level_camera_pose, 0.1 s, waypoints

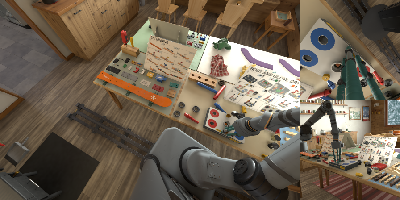R 544 759 117, 0 100 0, -47 0 -88, 36. Base. Camera 827, 0 90 44, 100 0 0
R636690279500600500453500412036 B500500500

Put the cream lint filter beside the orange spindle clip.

R636683279500600500454500411036
